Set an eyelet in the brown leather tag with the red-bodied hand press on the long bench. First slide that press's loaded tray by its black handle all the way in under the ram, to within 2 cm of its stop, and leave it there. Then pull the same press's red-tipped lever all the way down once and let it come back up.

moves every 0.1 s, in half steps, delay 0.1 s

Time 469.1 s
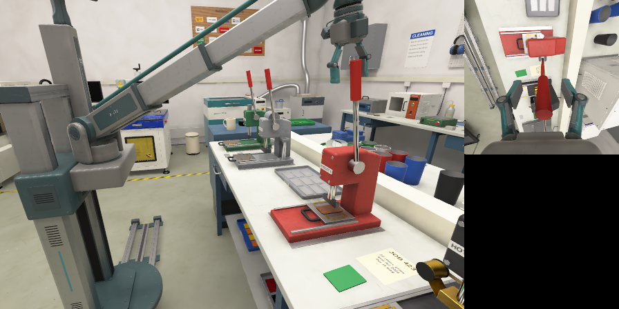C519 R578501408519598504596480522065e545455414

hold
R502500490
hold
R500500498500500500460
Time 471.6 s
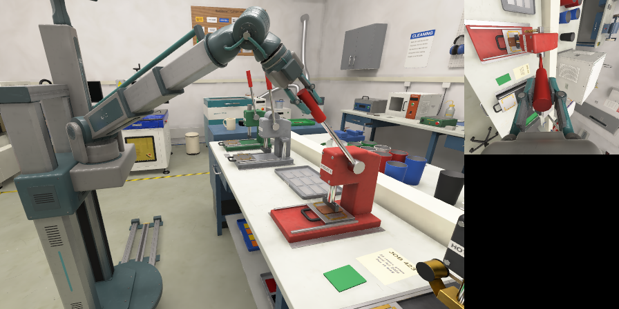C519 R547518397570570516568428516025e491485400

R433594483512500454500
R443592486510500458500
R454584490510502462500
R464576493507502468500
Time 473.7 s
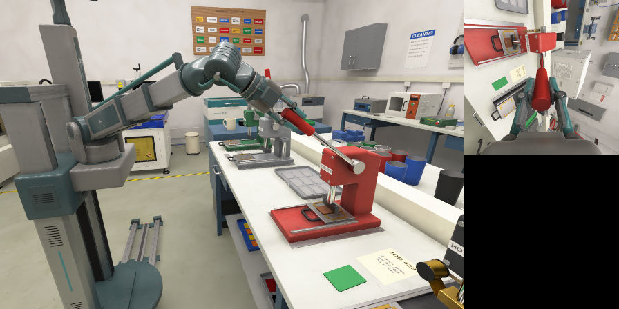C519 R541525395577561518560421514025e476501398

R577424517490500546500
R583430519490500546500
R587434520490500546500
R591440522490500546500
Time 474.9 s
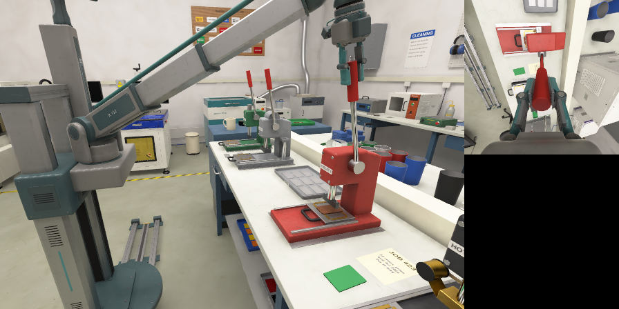C519 R577501404522598505595478522025e543456409

hold
hold
hold
R502502500500500500517
hold
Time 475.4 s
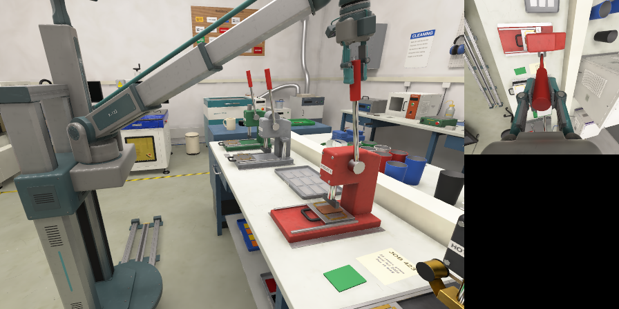C519 R579500404519598505595480522025e546455409

hold
R500500500
hold
hold
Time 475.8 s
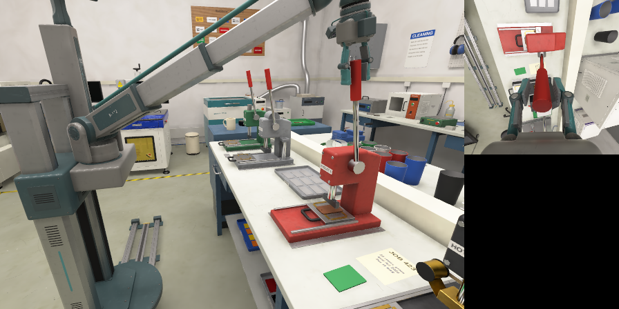C519 R579501404519598505595480522042e547456410

R500500502500500500540
R495500514500500500540
R487500531500500500540
R470500555500500500537
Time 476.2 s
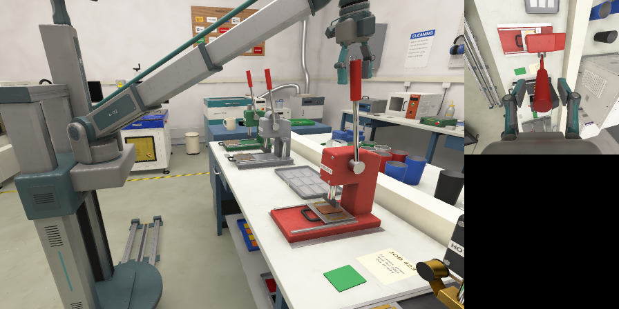C519 R578501405519598505595480522065e546455410

R451500572
R423500571
R401500560
R396500538
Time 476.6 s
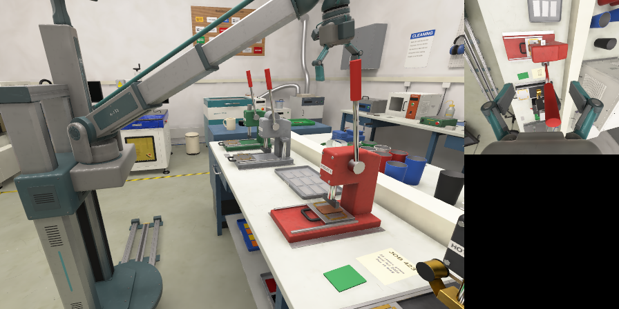C519 R570501415519598505595480522096e540456419

R405500520
R430500507
R452500500500500500500
R472500499
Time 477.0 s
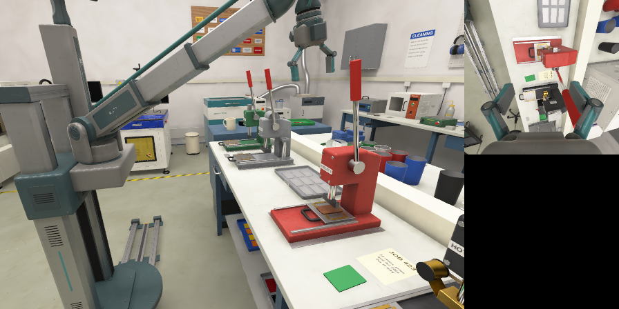C519 R556501419520598505595480522096e525456423

hold
hold
R500500500
hold
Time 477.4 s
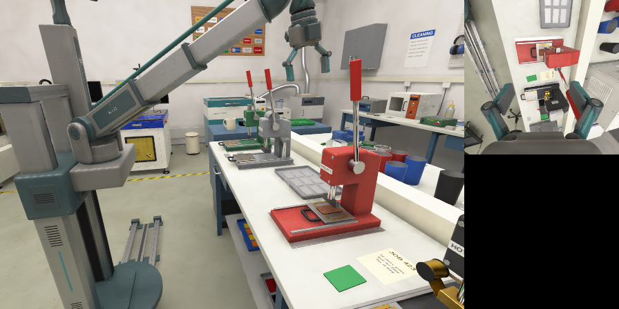C519 R553501419520598504595480522096e521457424

hold
hold
hold
hold
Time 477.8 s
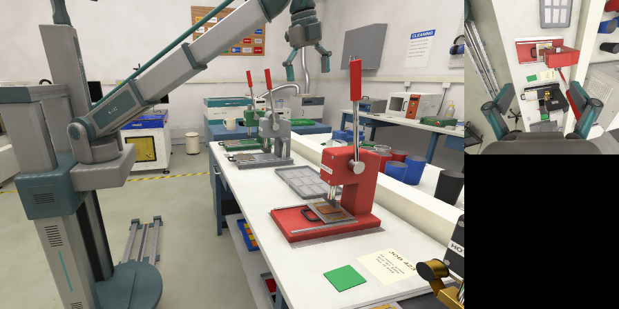C519 R554501419520598504595480522096e521457423

hold
hold
hold
hold
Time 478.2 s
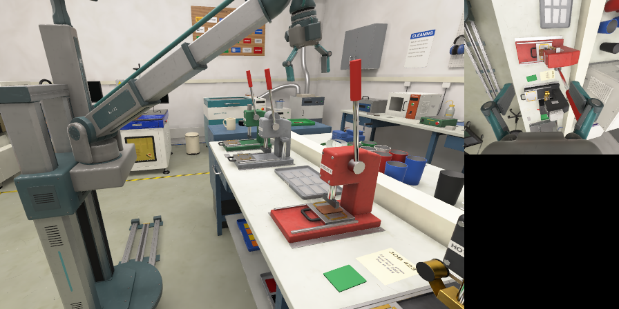C519 R554501419520598504595480522096e521457423

done
